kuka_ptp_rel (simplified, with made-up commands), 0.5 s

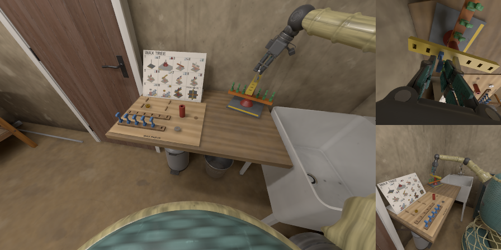R joints 132 55 56 79 -56 -80 -36, 834 -449 222, 20 28 -94, -81 59 1, 22. Torso joints 464. Base. Camera 133 -6 477, 72 -4 -69, -6 -100 0

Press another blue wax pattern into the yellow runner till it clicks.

PTP_REL {A1 1.23, A2 -3.85, A3 0.01, A4 -2.62, A5 -0.72, A6 0.41, A7 10.51}
